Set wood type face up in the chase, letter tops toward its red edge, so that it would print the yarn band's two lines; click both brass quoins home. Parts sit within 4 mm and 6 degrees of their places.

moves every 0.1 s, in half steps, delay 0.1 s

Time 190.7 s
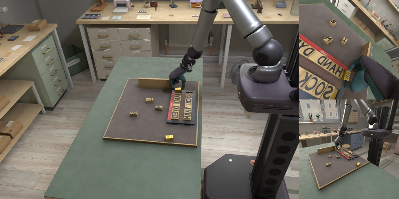C538 R521711537514599497403514518018t515524624i515569625m507545563r490542556l478542551e562572524

hold
R501504494
R500506491
R501508489
R501508494
R499508497
R496508500499500502500
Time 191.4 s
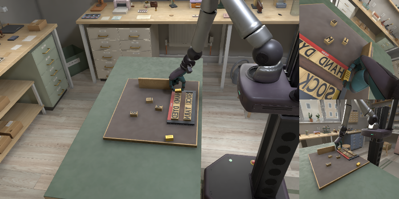C538 R521711536514599497403514518018t515524624i515569625m507545563r490542556l478542551e560573523

R498508499500500509500
R503510499502500514500
R509510500504500520500
R509512500505500522500
R509508500503500517500
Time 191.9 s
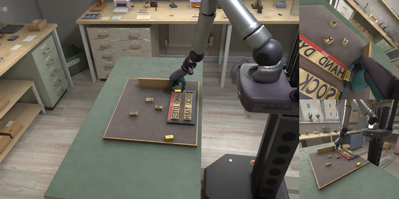C538 R521713536507600498402508518019t515523624i515569625m507545563r490542556l478542551e557575522

hold
R503502499
hold
hold
Rt501508499i501492499
